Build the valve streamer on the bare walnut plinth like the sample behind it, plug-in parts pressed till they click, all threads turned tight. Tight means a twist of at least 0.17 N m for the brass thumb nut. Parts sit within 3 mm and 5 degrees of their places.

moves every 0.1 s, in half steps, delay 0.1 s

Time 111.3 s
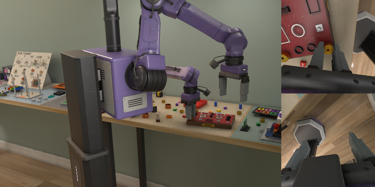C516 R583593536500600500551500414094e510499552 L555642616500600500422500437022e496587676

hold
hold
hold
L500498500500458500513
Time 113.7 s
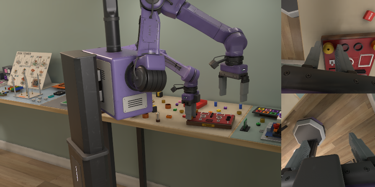C516 R583593536500600500551500414094e510499552 L555642616500600500544500590035e500560674

L500498500498350500500e503458486
L500498500500348500500e504456482
L500500500500348500500
L500500500500350500500e505456477
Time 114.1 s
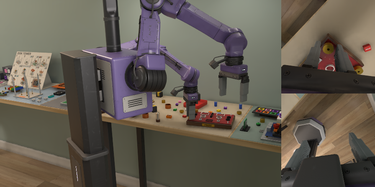C516 R583593536500600500551500414094e510499552 L555642616500600500468500595035e501554672

L500498500500350500500
L500498500500350500500e502452474
L500498500500356500500
L500500502500392500500
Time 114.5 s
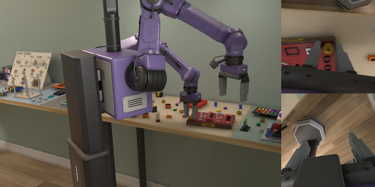C516 R583593536500600500551500414094e510499552 L555642616500600500411500545035e502546667

L500500500
hold
hold
hold
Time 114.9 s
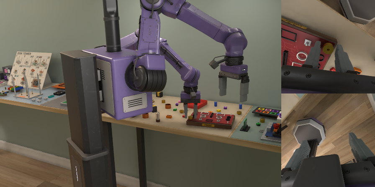C516 R583593536500600500551500414094e510499552 L555642616500600500402500519035e502543665

hold
L500500500500544500465e496520520
L500500500500590500500
L500500500500630500500e494548536
L500500500500648500500
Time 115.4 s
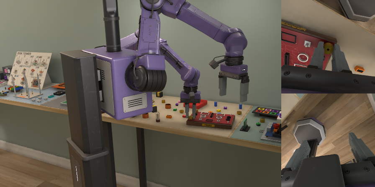C516 R583593536500600500551500414094e510499552 L555642616500600500409500541022e502547668

L500500500500654500500e495554532
L500500500500656500500
L500500500500656500500e494554527
L500500500500656500500
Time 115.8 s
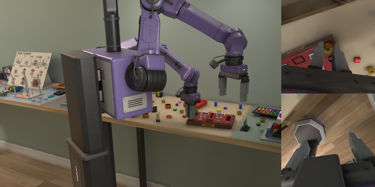C516 R583593536500600500551500414094e510499552 L554642616500600500465500594022e501554672

L500500500500656500500e493550521
L500500500500656500500e494550517
L500500500500656500500
L500500500500656500500e495548511
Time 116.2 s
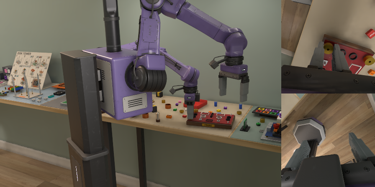C516 R583593536500600500551500414094e510499552 L554642616500600500544500590022e500562675

L500500500500656500500
L500500498500656500500e494548509
L500500498500656500500
L500500498500650500500e495544505
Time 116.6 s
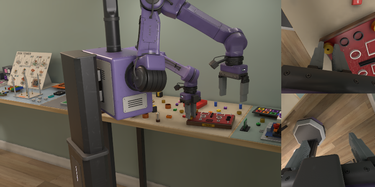C516 R583593536500600500551500414094e510500552 L555642616500600500595500531022e499568677

L500500500500618500500
L500500500500580500500
L500500500500548500500
L498500500500532500500
